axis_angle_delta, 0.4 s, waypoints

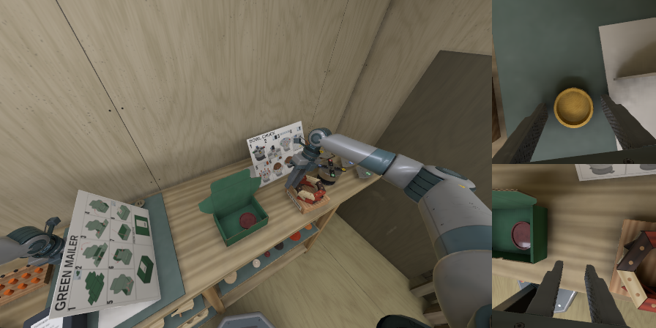R 623 -271 182, -9 29 -95, 29 -91 -31, 34. L 458 636 29, 19 8 -98, 40 -92 0, 82. Base. Camera 139 -7 777, 74 -8 -67, -10 -99 0

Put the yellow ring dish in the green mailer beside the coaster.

right position: -0.1 0.0 0.0; rotation: 0.99 -0.14 0.05 0.1
left position: 0.0 0.0 0.4; rotation: -0.02 0.40 -0.92 0.5; gripper: 4.9
base: 0.0 0.0 0.0
